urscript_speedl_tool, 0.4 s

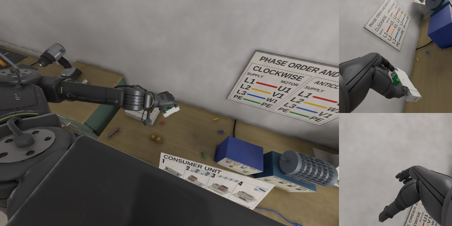R 501 21 154, -16 -8 98, 97 15 17, 81, tips 13 -10 103, 18 89 104, 3 89 105, -11 90 102, -24 88 86. L 2 466 317, 16 96 25, -91 24 -33, 26, tips 15 -12 104, 11 -63 105, 6 -37 52, -9 -36 47, -18 -35 43. Base. Head 22 58. Camera 1548, 0 85 53, 100 0 0

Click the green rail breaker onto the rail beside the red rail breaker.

speedl(in_tool([0.000, 0.001, 0.001, 0.00, 0.00, 0.00]), a=5) # right
rq_move(0) # right
set_thumb([0.000, 0.000, 0.000]) # right
set_index([0.000, 0.000, 0.000]) # right
set_middle([0.000, 0.000, 0.000]) # right
set_ring([0.000, 0.000, 0.000]) # right
set_little([0.000, 0.000, 0.000]) # right
speedl(in_tool([0.000, 0.000, 0.000, 0.00, 0.00, 0.00]), a=5) # left
rq_move(219) # left
set_thumb([-0.003, 0.000, 0.000]) # left
set_index([0.000, 0.000, 0.000]) # left
set_middle([0.000, 0.000, 0.000]) # left
set_ring([0.000, 0.000, 0.000]) # left
set_little([0.000, 0.000, 0.000]) # left
set_base([0.000, 0.000, 0.000])
set_head([0.00, 0.00])
